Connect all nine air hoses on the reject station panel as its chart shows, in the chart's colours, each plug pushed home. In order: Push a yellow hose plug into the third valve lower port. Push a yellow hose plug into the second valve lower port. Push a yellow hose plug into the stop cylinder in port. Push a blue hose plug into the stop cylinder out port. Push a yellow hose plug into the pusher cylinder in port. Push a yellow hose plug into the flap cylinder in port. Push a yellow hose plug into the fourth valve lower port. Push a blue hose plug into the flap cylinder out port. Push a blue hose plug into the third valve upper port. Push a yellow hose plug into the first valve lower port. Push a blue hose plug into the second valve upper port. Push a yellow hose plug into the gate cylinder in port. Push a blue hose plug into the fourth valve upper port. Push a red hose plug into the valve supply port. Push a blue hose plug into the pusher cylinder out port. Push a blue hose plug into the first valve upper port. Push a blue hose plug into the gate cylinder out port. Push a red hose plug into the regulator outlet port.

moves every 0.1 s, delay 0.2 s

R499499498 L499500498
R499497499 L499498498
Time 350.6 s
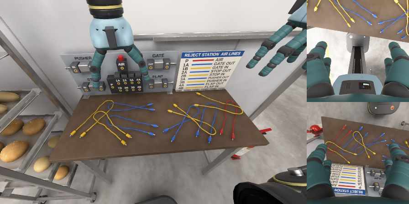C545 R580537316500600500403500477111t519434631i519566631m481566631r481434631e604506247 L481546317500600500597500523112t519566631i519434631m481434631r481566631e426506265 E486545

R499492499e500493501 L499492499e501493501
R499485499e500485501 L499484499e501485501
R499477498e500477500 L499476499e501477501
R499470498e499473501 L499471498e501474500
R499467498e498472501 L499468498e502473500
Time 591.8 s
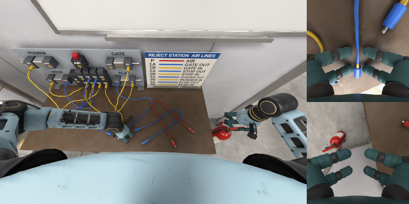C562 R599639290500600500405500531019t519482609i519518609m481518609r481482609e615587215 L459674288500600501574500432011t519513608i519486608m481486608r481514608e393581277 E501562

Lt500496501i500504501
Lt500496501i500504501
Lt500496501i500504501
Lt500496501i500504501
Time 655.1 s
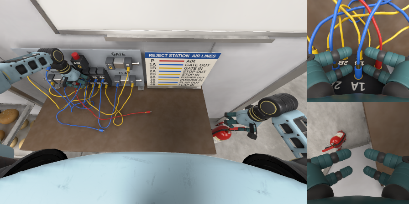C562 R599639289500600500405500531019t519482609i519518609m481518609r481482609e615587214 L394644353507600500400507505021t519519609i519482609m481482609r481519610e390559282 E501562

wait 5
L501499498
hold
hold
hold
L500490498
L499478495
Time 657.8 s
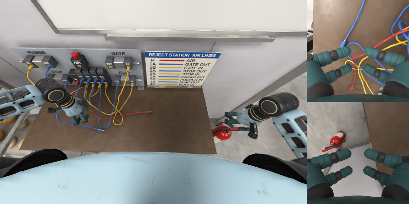C562 R599638290500600500405500531019t519482609i519518609m481518609r481482609e615587215 L420644299500600499489501599020t519518609i519482609m481482609r481519609e375555249 E501562

L515541485501515499500e508511526
L507534492
L502520497
hold
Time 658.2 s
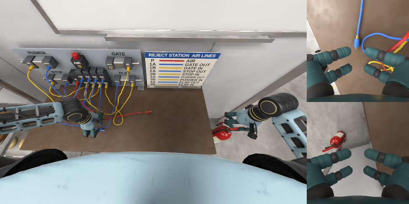C562 R599639290500600500405500531019t519482609i519518609m481518609r481482609e615587215 L427658292500600500513500599020t519518609i519482609m481482609r481519609e377559257 E501562

hold
L499499499500500500500
hold
hold
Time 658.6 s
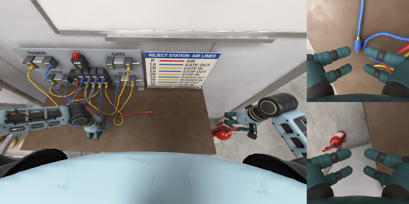C562 R599639290500600500405500531019t519482609i519518609m481518609r481482609e615587215 L428662292500600500514500599020t519518609i519482609m481482609r481519609e377560258 E501562

hold
L500500499
hold
hold
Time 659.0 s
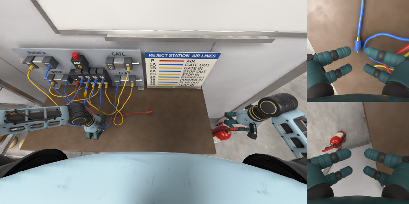C562 R599639290500600500405500531019t519482609i519518609m481518609r481482609e615587215 L427662292500600500514500599020t519518609i519482609m481482609r481519609e377560258 E501562

L492504500500502502500
L485509502501504503500
L479517503501506505500
L479522503501506505500
L485523502e504510507
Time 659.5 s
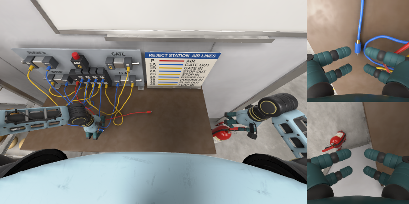C562 R599639290500600500405500531019t519482609i519518609m481518609r481482609e615587215 L423665293497600500518500598020t519518609i519482609m481482609r481519609e377560259 E501562

L492521500
L497513497
L499506493
L498501491
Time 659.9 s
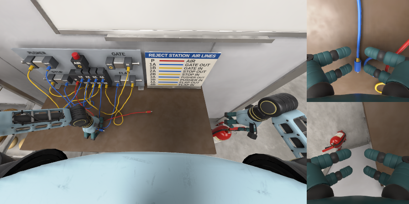C562 R599639290500600500405500531019t519482609i519518609m481518609r481482609e615587215 L420672293494600501521501598020t519518609i519482609m481482609r481519609e379563261 E501562

L498501490r500499500
L498502493
L499504495
L499507497r500498500
